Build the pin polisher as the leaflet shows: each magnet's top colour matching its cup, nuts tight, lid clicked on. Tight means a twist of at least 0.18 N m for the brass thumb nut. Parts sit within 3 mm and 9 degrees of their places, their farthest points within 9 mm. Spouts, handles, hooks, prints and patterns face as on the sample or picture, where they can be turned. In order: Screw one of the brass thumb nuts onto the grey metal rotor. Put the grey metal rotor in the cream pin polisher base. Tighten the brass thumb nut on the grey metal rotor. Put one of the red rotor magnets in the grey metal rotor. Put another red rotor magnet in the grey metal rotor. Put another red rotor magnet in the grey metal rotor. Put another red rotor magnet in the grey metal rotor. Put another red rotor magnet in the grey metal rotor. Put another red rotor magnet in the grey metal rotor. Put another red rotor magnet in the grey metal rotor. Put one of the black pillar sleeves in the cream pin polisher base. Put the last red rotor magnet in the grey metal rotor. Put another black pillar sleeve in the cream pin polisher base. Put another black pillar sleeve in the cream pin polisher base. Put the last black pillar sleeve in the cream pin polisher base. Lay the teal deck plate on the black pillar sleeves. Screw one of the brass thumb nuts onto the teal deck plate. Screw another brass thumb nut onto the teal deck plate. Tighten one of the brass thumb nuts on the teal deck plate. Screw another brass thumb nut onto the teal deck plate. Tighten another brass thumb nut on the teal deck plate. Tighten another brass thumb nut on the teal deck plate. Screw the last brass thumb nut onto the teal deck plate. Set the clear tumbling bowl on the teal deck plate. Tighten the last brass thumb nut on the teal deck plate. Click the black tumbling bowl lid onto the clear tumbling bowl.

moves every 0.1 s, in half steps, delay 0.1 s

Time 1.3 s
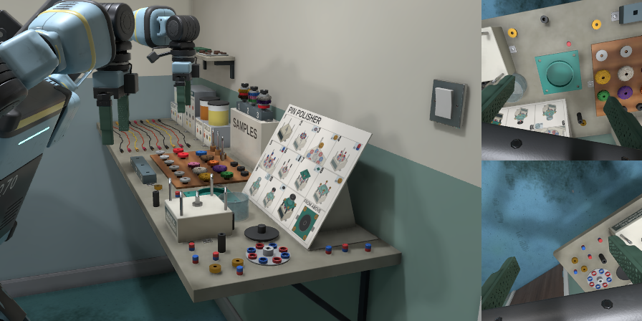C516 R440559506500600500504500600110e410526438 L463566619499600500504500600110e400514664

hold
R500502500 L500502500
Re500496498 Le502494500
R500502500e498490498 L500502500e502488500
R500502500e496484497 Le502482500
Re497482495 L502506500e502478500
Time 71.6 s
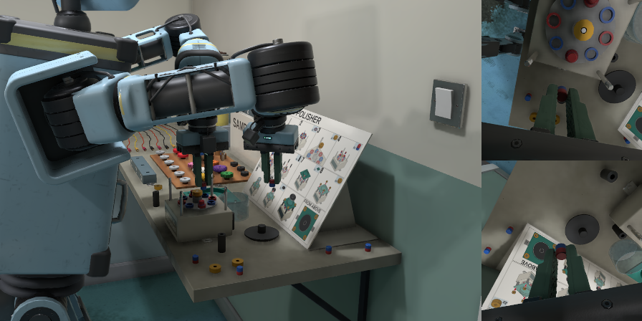C516 R517589532507598519405500531013e517522446 L481596547500600500589500546013e463514618

R391482518506482501500e500478524 L548452599500448500500e447478562
R395498535506482501500e505482554 L550460602500450500500e451482553
R402516553506482499500e509496579 L548464599500452500500
R410530564506484501500e509510595 L544468590500456500500
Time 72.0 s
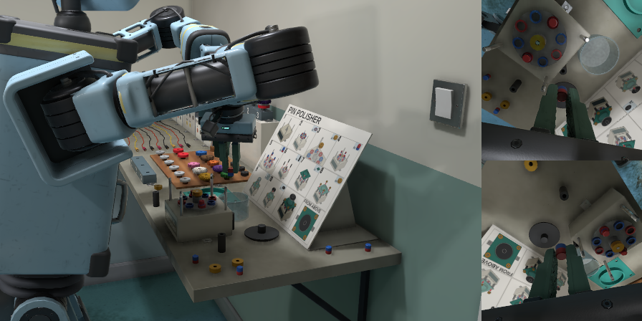C516 R494585536505597524402501518013e517517451 L492585568500600500565500576013e452509632

R417540569506484501500e505516604 L533476568500466500500
R423546570506484501500 L521486544502478500500
R430546565506486501500 L511494522502490500500
R439540559506488501500
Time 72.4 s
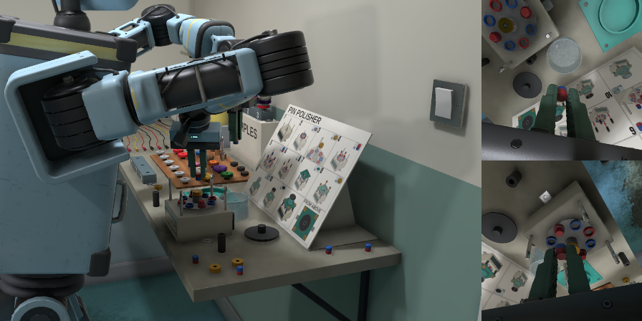C516 R476593550502596528400500506013e518521474 L499580584500600500543501590013e446509638

R459536540504492501500
R478530521502496500500 L500500498
R493518507502498500500
hold
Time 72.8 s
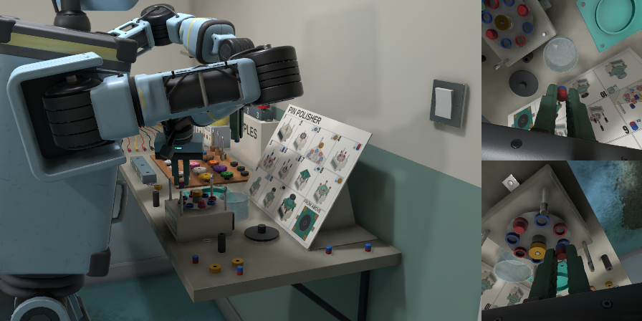C516 R466601559500595530400500499013e516527487 L500579585500600500542500591013e445508638

hold
hold
R502512500
R502526500
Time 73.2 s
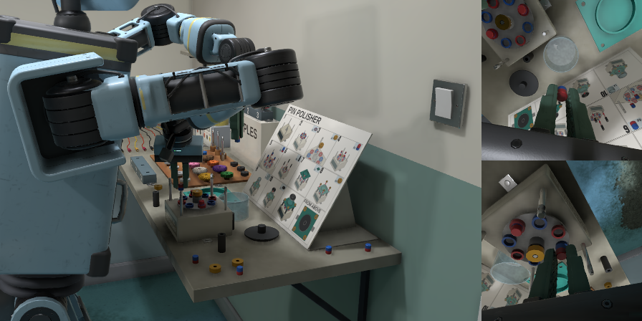C516 R466602559499595531400500499013e516528487 L500579585500600500542500591013e445508638

R500530500500500498500
R500524500
R500514500
hold
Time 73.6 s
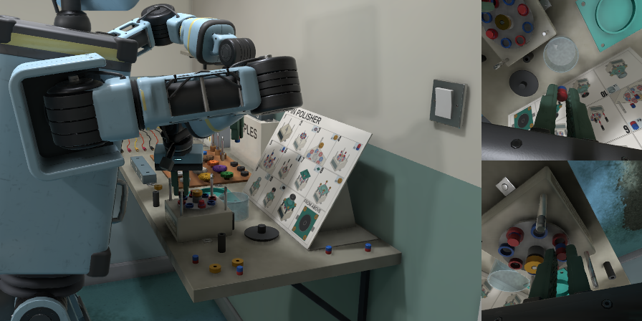C516 R466608560500595531400501499013e516532489 L500579585500600500542500591013e446508638

hold
hold
R500502500
R500506500
R500508500
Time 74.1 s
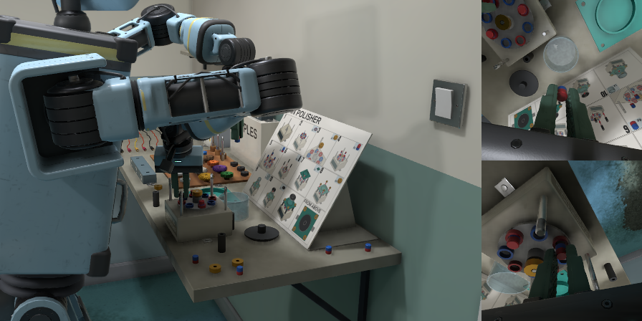C516 R466608560500595531400501499013e516532489 L500579585500600500542500591013e446508638

R500508500
R500508500
R500508500
R500506500
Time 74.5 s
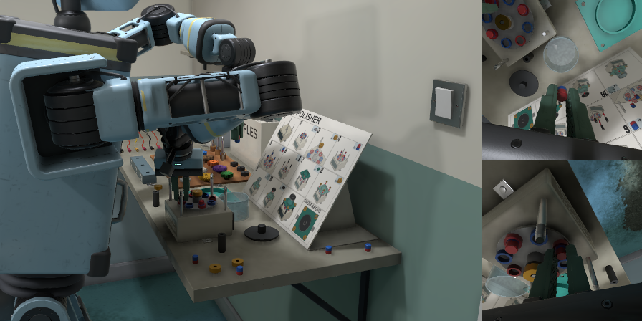C516 R466610559500595531400501499013e516534489 L500579585500600500542500591013e446508638

hold
R500502500
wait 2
R500502500500500500508
hold
R500500500
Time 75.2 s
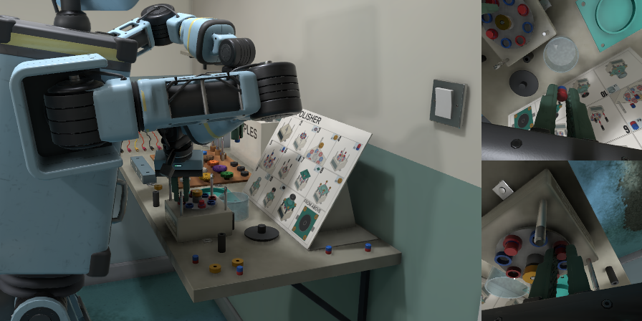C516 R466611559500595531400501499018e516534489 L500579585500600500542500591013e446508638

hold
hold
hold
R500488500
R500472500
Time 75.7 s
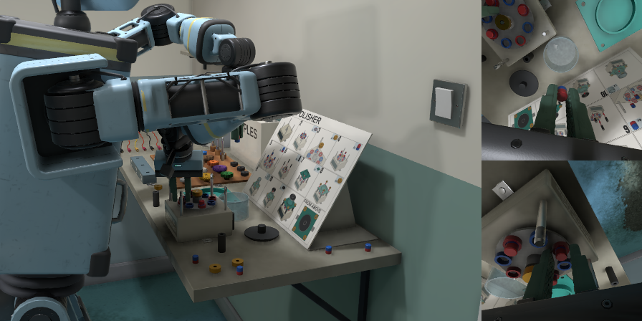C516 R466611559500595531400501499021e516534489 L500579585500600500542500591013e446508638

R502454500498508502500e496460499
R507440497492526501500e493450503
R522440489488546502500e492454501
R544454481483564505500e496464489
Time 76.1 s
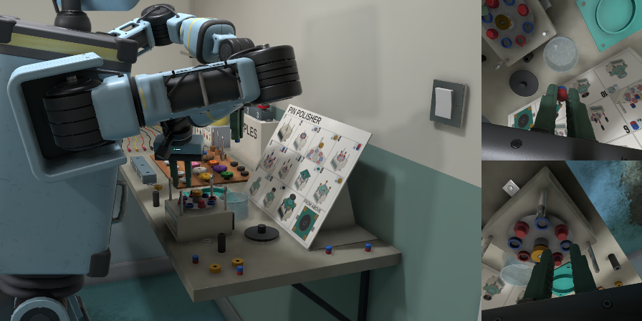C516 R467600559504596527401501512021e515527489 L500579585500600500542500591013e446508638

R572472469480574509509e503476470 L490502500500496500500
R596484461482574509500 L473504504500490500500
R605494455484572512500 L449512502500482500500
R605498455484574513500 L424526495500470500500
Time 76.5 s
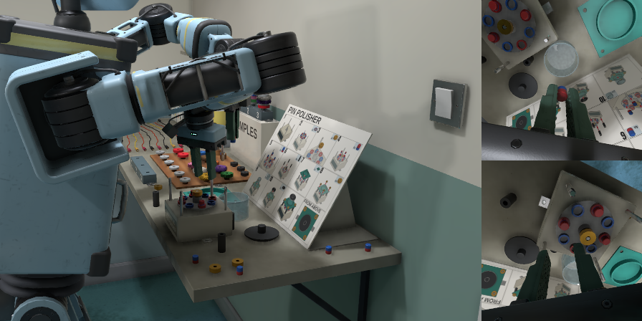C516 R484594552508599511421500562030e516521482 L495580585500600500537500593013e444508639

R603500456486576514500 L423542475500458500500
R600502458489578516500 L446564448498452500500e523502482
R600504458493578519500 L477576429500456500500
R602504458495578519500e504514450 L506574426500464502500
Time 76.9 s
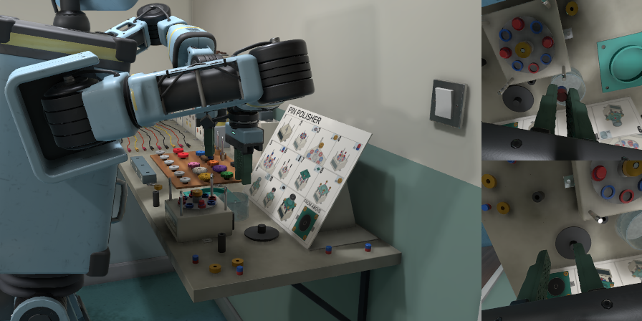C516 R506594543498600499469500595030e519523469 L482591578500600500507500600013e442508640

R602500460499578520500e502510454 L516562440498476502500
R599500464501578520500 L510548463498484500500
R597502467505578519500 L505530485
R600498470507578517500 L503512494
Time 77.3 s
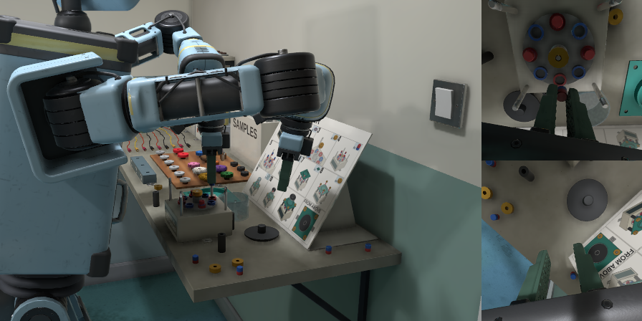C516 R528594535483598505528500596030e520527459 L484603566500600500490500599013e455513630

R598504470510578516500
R592516473512578514500
R573540478511562510500
R545576485507530505500e501540496
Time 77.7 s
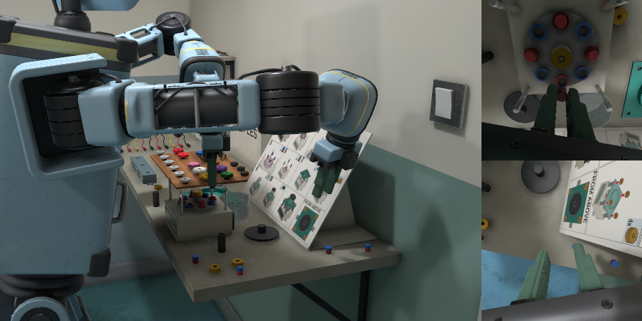C516 R549596529479595524577500564030e519533451 L484604566500600500490500599013e456514629

R519602493502508500500e502546511
R506606499e501550516
R500590500e502546514
R498562500
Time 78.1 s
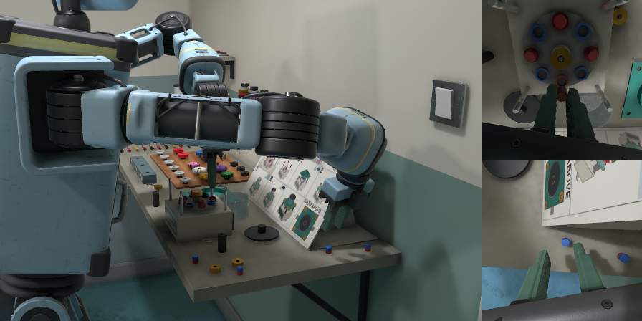C516 R554617527480594528581501558030e520543452 L484604566500600500490500600013e456514629

R498536500
R500514500
hold
hold
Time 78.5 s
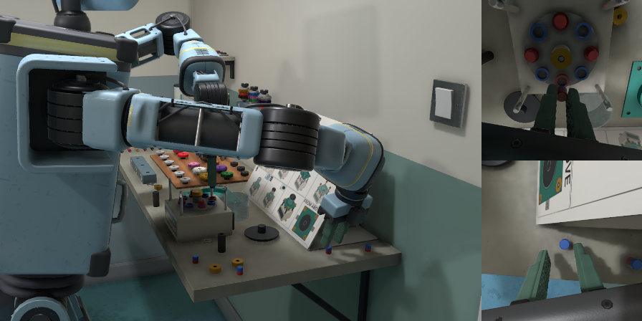C516 R554623527480594528581500558030e520548454 L484604566500600500490500600013e456514629

hold
R501510508 L500516502
R499518516 L500532502502500502500
R497522516 L500532500
R499518508 L502522498
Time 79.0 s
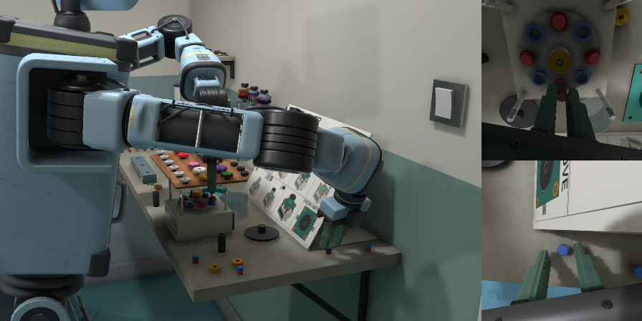C516 R553626529480594528581500558030e520549456 L484609566499600500490499599013e457516629

R498510502 L500520500
R498504500 L500518500
L500510500
hold
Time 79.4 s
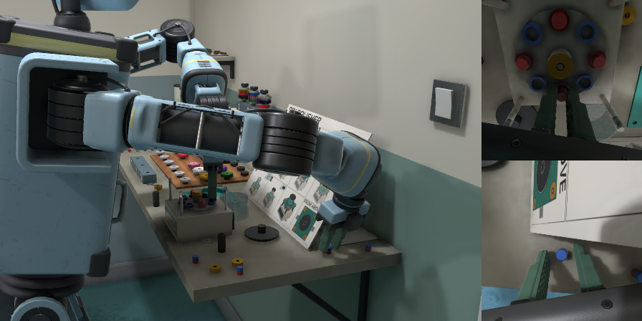C516 R553628530480594528581500558030e520550457 L484612566499600501490499600013e458519628

R500500500500500500480
hold
R500500500
hold
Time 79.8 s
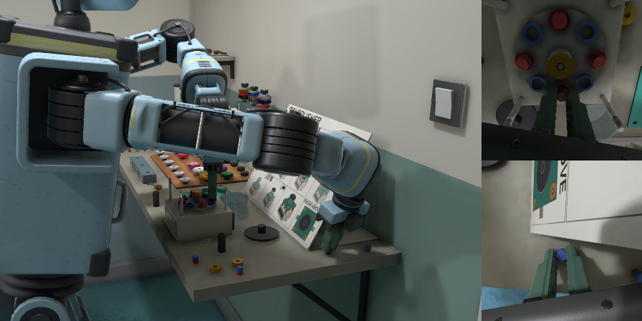C516 R553628530480594528581500558013e520551457 L484612566499600500490499600013e458519628

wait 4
L500500500
hold
hold
hold
R503482496 L500502500500500500508
R505462493
R507432493
R503412496500496502500 L500496500
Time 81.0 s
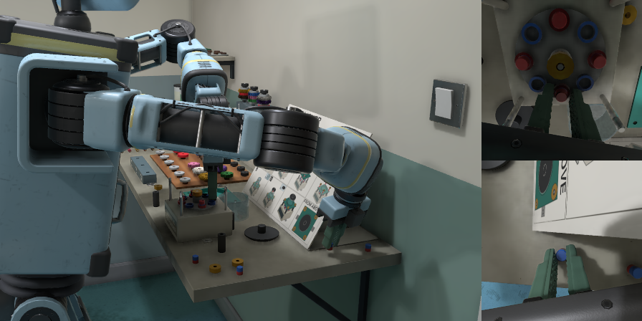C516 R554624529481594528581500558013e520548455 L484612566499600501490499600021e459519628

R483400505500476502500 L500480500
R463406518500456500500 L498460498
R442434529500444500500 L496436485
R432464533500442502500 L494426464
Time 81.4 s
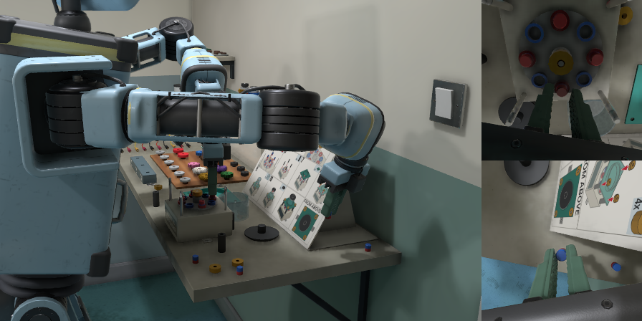C516 R550604530476594524570500571013e520539454 L484608566499600501490499600021e457517629

R440486529500456502500e501488529 L490458427e523470449
R460494520500472500500 L487502394500500500509e549492415
R480498509500486500500 L485532382e557512400
R496500501 L485542384e554524395
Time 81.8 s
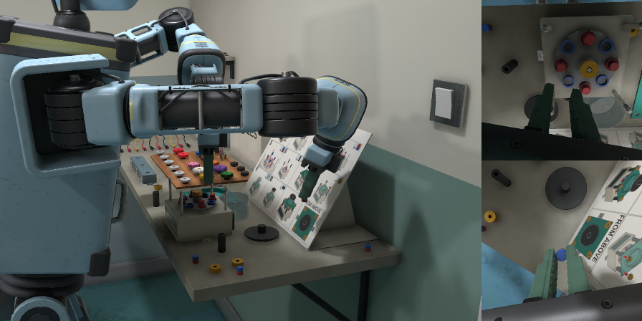C516 R538599536469594514543500590013e520536460 L482599552499600501490499600026e462511618

L482546388e546532394
L484548392498500498500e538536395
L487558407e528542405
L490568427e521550422
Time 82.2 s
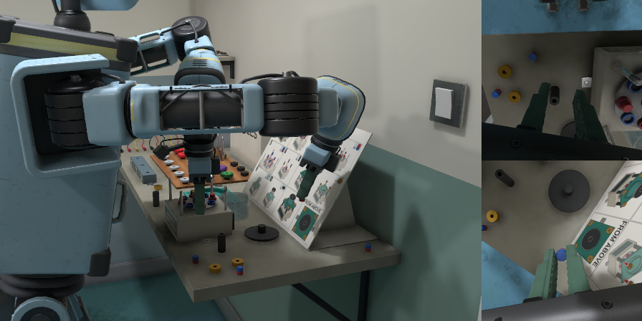C516 R537599536469594514541500591013e520536460 L478609527500600501490499599030e472518595

L497560459
L498548488e508542487
L500526500e503528505
L500508502
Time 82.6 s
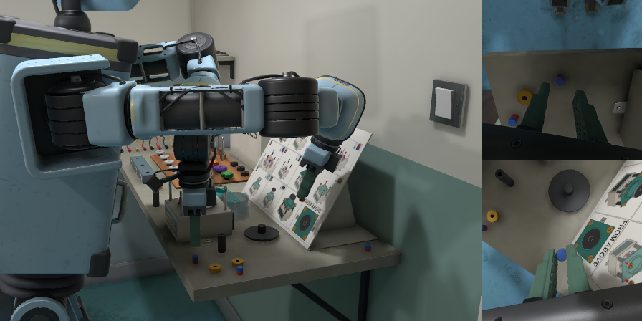C516 R537599536469594514541500591013e521536460 L477622516500600501490499599030e476528583

hold
hold
hold
hold
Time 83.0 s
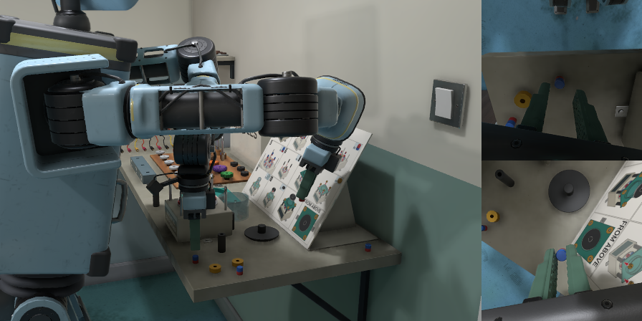C516 R537599536469594514541500591013e520536460 L477623517500600500490500599030e476529584

L500516498e504526503
L499534494e505550505
L501536496e503552505
L502528498e501536504
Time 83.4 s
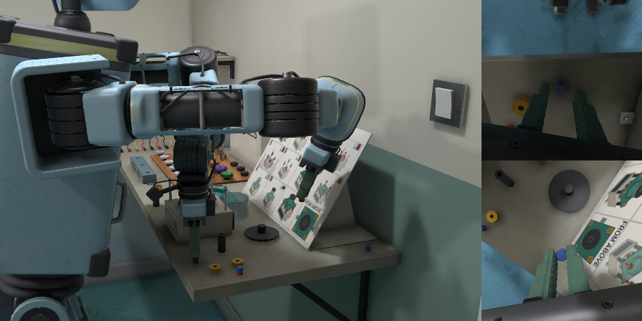C516 R537599536469594514541500591013e521536460 L477628516500600500490500600030e476535584

L500516500e500520502
hold
hold
L500502500500500500480
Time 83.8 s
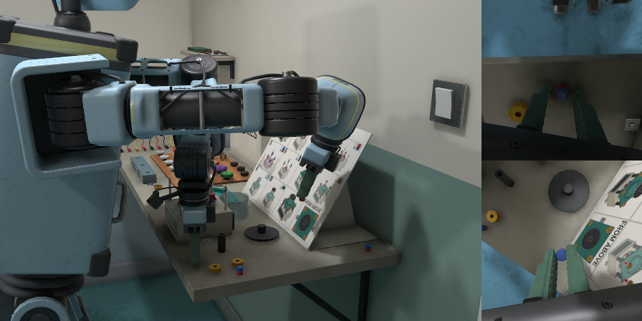C516 R537599536469594514541500591013e520536460 L477630516500600500490500600030e476540585

hold
L500500500
hold
hold
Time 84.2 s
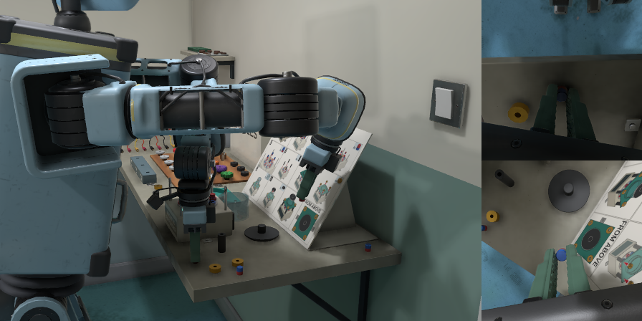C516 R537599536469594514541500591013e520536460 L477630516500600500490500600013e476540585

hold
L500480500
L500456500
L499426504
R496500499 L498404512e493440527
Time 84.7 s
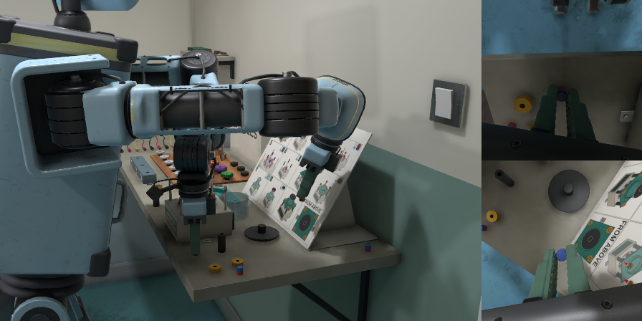C516 R537599536469594514541500591013e520536460 L477624516500600500490500599013e476537586

R483498495500496500500 L494398536e486432548
R465496490500488500500 L492406561e478436573
R440492486502480500500 L490414582e471442590
R416490480500472500500 L489422591e462450597
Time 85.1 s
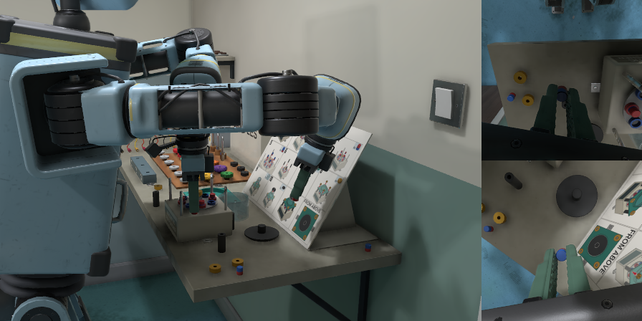C516 R532598535468594512536500593013e520535458 L476603526501600500490500600013e473523596

R400486477500468500500 L489436600e452462604
R393482482500464500500 L490450608e442470606
R390492494500462502500 L487476615e435488609
R391494510500460502500 L488492622e427500608
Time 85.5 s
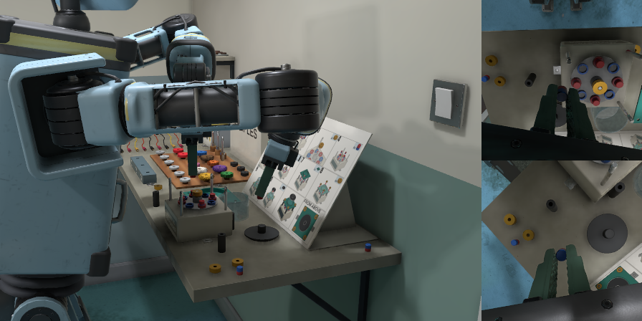C516 R510596530467594504511500599013e519532452 L474590548500600500490500600013e463514619

R396498529500460502500 L488508622e422512603
R401504544500462502500 L488518620e417522596
R411506560500462500500 L488520620e409524586
R419510570500464500500 L488520620e402526577
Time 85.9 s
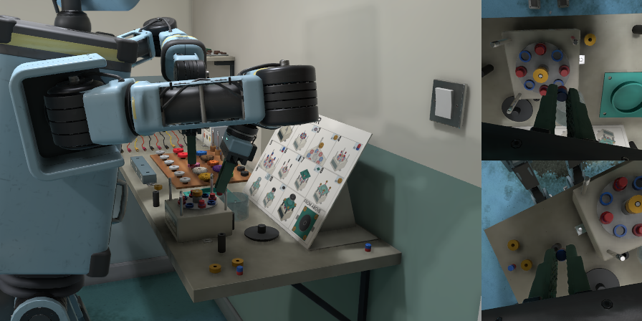C516 R488596537467594494482500598013e520532463 L471592574500600500490500600013e446517642

R428512569500468502500 L488522618e397528568
R437518560502474502500 L488524618e397532558
R458520544502482500500 L489520612e401530546
R478522523500488500500 L489518602e414526532
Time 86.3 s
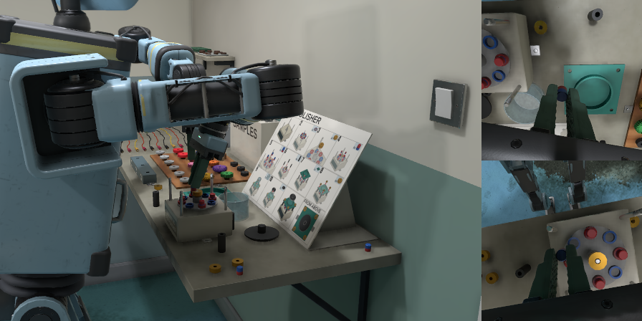C516 R473599551469594486460500592013e517534486 L468597600500600499490501600013e423523657

R492514509 L493512576
L496508550
L498506524
hold
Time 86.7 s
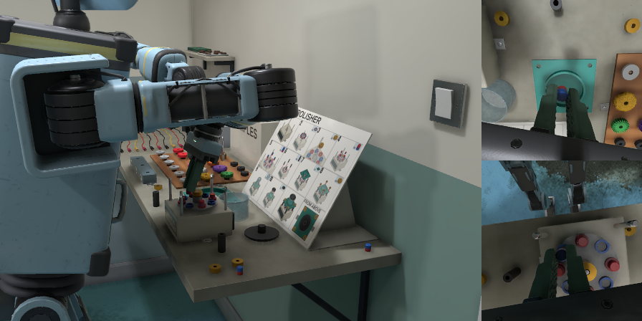C516 R471602553469594485457500590013e515536491 L467599615500600500490500600013e408528662

hold
hold
hold
R500516500
R500530502500500498500
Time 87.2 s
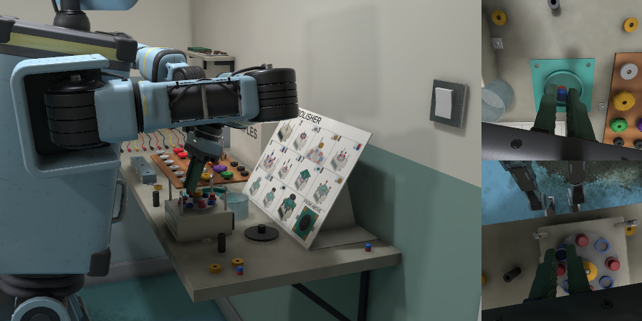C516 R471602553469594485457500590013e516536491 L467599615500600500490500600013e408528662

R500532502
R500524500
R500520500
R500518500
